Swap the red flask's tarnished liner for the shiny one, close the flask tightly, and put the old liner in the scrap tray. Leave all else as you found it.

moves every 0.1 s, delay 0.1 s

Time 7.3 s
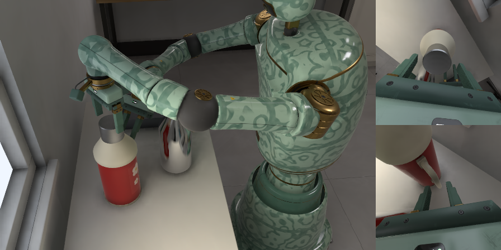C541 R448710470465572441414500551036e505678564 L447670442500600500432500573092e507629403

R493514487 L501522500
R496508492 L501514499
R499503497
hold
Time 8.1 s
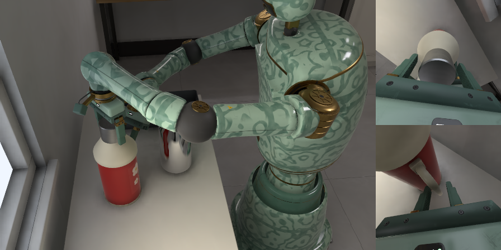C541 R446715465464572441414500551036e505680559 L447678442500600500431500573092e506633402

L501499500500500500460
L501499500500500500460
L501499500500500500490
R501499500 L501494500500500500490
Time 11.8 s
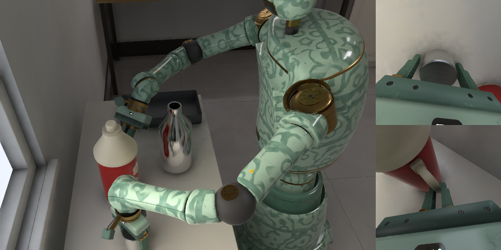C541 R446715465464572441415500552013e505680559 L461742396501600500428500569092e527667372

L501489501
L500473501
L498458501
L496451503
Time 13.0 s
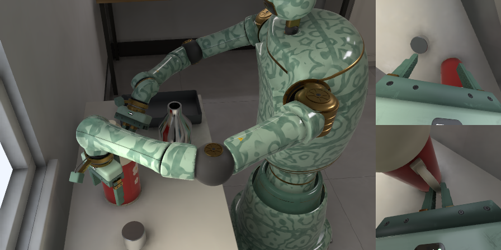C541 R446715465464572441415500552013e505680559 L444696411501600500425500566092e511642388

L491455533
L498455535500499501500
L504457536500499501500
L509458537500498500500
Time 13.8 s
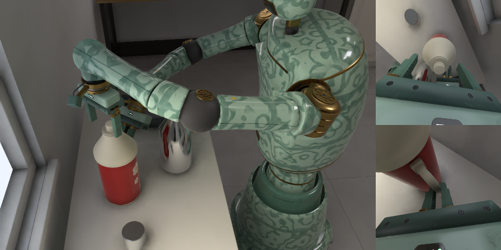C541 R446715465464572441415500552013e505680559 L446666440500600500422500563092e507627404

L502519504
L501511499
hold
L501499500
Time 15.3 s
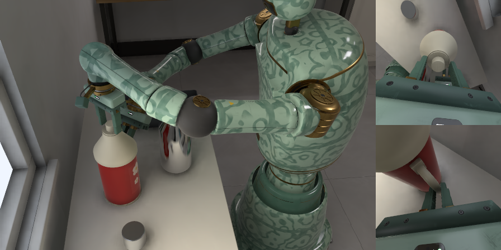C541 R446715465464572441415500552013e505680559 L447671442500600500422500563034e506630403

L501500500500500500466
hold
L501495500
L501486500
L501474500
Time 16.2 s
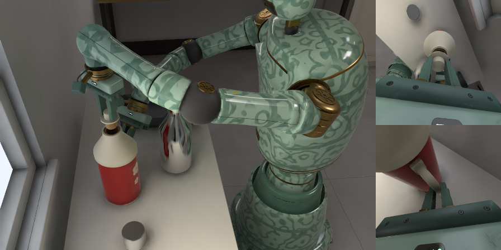C541 R446715465464572441415500552013e505680559 L450659435500600500419500558028e509623401

L524520460500493500500
L528530468500494499500
L533534478500494499500
L538534490500494499500e519528466
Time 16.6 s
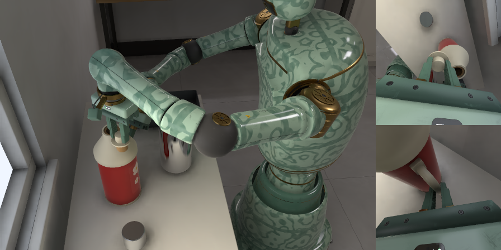C541 R446715465464572441415500552013e505680559 L460670424500600500414500552028e517630382

Re502503499 L541533502500494500500e517530472
L540535509500494500500
L535539512500494499500
R500499500 L527544511501495499500
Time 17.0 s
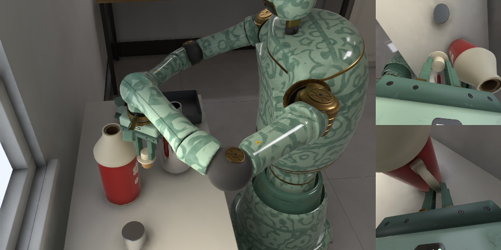C541 R446715465464572441415500552013e505680559 L475685425500600499410500544028e523642372

L521548509501495500500
L515551506501494500500
L509552504500494500500
L505552502500495500500
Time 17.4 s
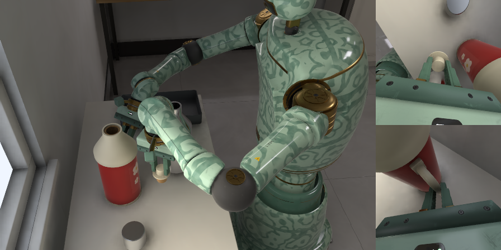C541 R446715465464572441415500552013e505680559 L482710428501600500406501535028e526655370

L503552502500495500500
L502548501500495500500
L501540500500496501500
L501529500
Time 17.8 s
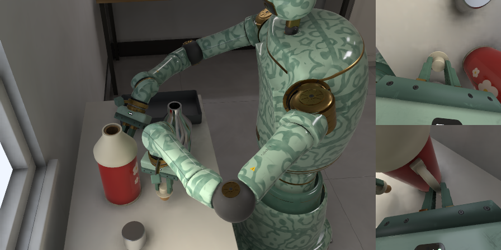C541 R446715465464572441414500552013e505680559 L482727428501600500405501530028e527665372

L501521500
L501512500
L501505500
hold
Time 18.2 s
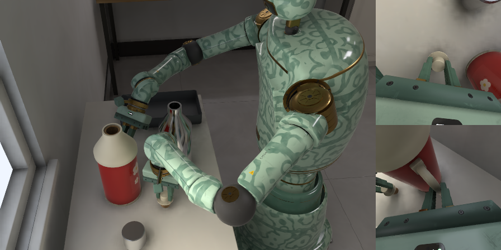C541 R446715465464572441415500552013e505680559 L482733428500600500404500529028e527668372

hold
L500502500500500500540
L500502500500500500540
L500501500500500500535
hold
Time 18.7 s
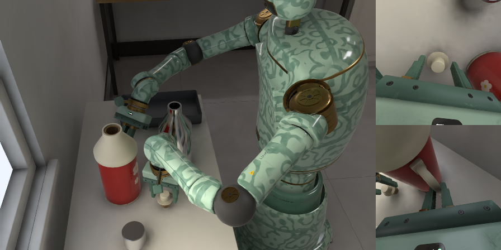C541 R446715465464572441415500552013e505680559 L482734428500600500404500529073e527668372

hold
hold
L501489500
L500471500500499500500
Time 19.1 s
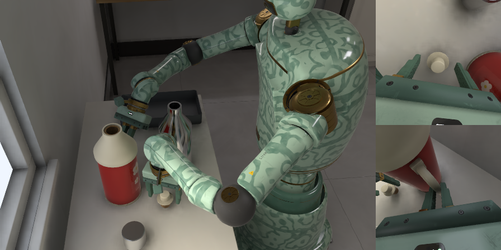C541 R446715465464572441414500552013e505680559 L482732428501600500404501529081e527667372

L499455499500498500500e498482495
L499446499500496500500
L497443498500495500500
L494442498500495500500
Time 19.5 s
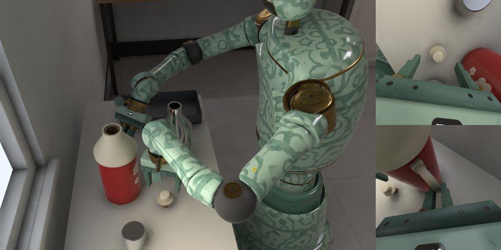C541 R446715465464572441415500552013e505681559 L482714428500600500403500525081e526658370

L488444496500495500500
L481447493499495500500
L472452489499495500500
L463460487500495500500
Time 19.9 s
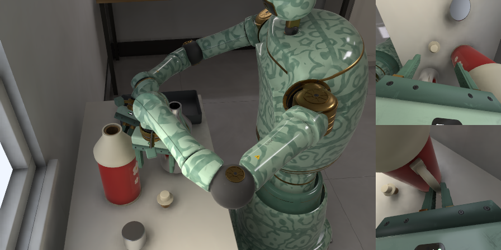C541 R446715465464572441415500552013e505681559 L476691426500600500402500519081e523645372

L457465492500495500500
L455467503499495500500
L460468518499495501500
L467470532499495501500
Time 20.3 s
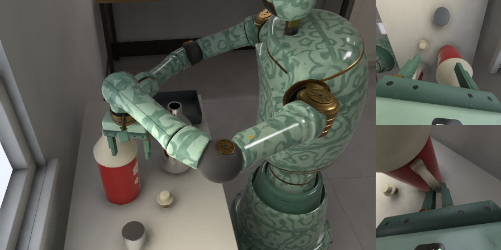C541 R446715465464572441415500552013e505680559 L458676425501600500401501511081e514635385

L474480539500495501500
L479497539500495501500
L485513529500496501500
L493524515e493519511
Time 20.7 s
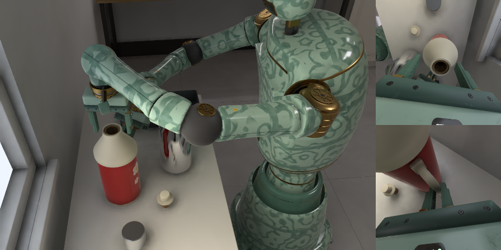C541 R446715465464572441415500552013e505680559 L448671440501600500400501504081e507632402

L499523504500499501500
L501513500
L501503500
hold
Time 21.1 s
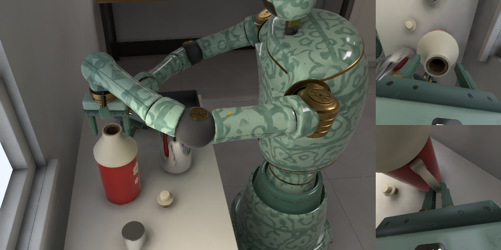C541 R446715465464572441415500552013e505680559 L447678442500600500400500503081e506637402

hold
L501499500500500500460
L501499500500500500460
L501499500500500500460
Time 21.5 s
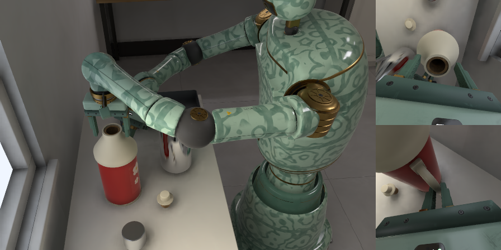C541 R446715465464572441415501552013e505680559 L447678442501600500400500503056e506637402

L500499500500500501460
L500499500500500501490
L500499500500500500490
L500499500500487500490
L500499500499465501500
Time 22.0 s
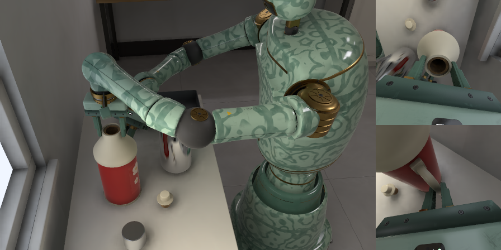C541 R446715465464572441415500552013e505680559 L447678442500600500400500502056e506637401

L500499500499447501500
L500499500499440501500
R501499500500499501500 L500499500499439501500
L500499500499440502500e499502500
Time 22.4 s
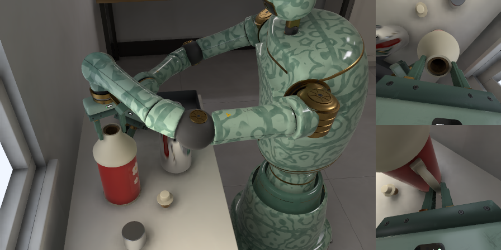C541 R446715465464572441415501553013e505680559 L447678442501600501425501434056e505639402

L500499500498440502500
L499499499498440501500e501498501
L499499499498440501500
L500499499497441501500e500498501
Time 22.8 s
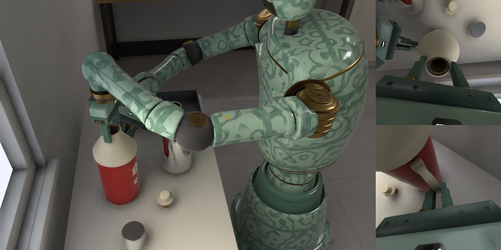C541 R445715465464572441415501552013e505680559 L447678443501600502501502400056e505640402

L500499499497441501500e500496501
L500499498497440500500
L500499498498440500500e499497502
L501499498498440500500
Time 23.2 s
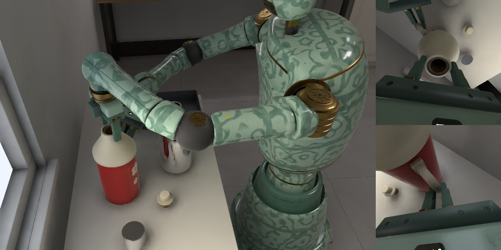C541 R446715465464572441415500552013e505680559 L447678443500600502576501435056e505640402

L501499498498440499500e500498502
L501499498498440499500e500496502
L501499498498440499500
L501499499499440499500e499498502
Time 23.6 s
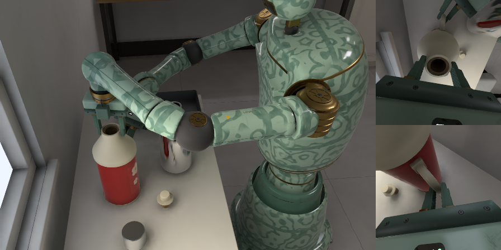C541 R446715465464572441414500552013e505681559 L447678443500600501599500514056e505640402

L501499499499440499500
L502499499499440500500e500498500
L502499499499453500500
L502499499499476499500
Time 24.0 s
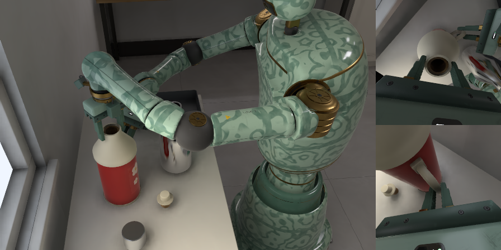C541 R446715465464572440414500551013e505681559 L447677443500600501550499587056e505640402

hold
L502499499
hold
L502499499500500500516
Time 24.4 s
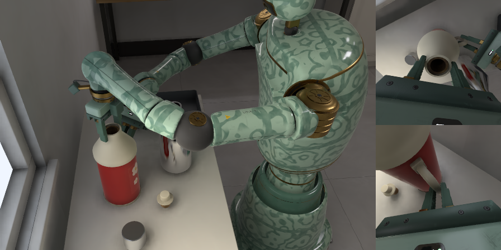C541 R446715465464572440414500551013e505681559 L447677443500600501545499589056e505640402

hold
hold
L501500500499500499500
L501500500499512499500
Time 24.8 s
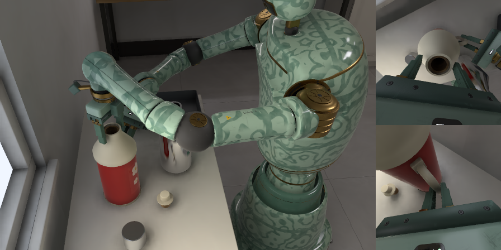C541 R446715465464572440414500552013e505681559 L447677442500600501545499589072e505640402

L501499500500535499500
L501499500500552500500
L501499500501558500500
L501499500500559499500
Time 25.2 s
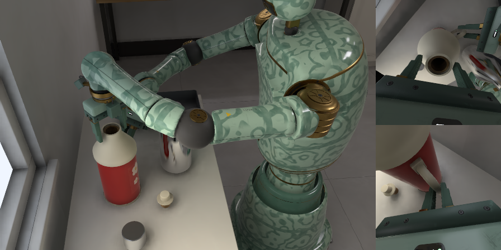C541 R446715465464572440414500552013e505681559 L447677442500600500584499554072e506637402

L501499500500560499500
L501499500500560499500
L501499500501559500500
L501499500501559500500
